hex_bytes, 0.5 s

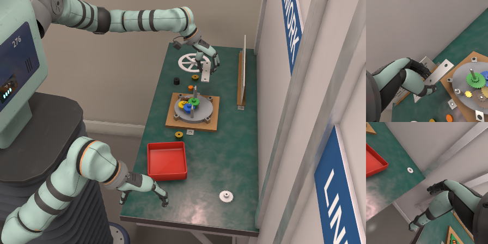R -90 765 513, 0 100 0, 100 0 3, 81, tips 13 -10 103, 18 89 104, 3 90 105. L 87 794 1076, -1 100 -6, -99 0 13, 23, tips 13 -22 104, 20 -58 105, 6 -57 106. Base. Camera 928, 0 70 72, 100 -1 0

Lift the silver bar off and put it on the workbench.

80080080080080080000080080080080080080080080080051E6F2B4480987380DE71800800800800800800800800800800800800
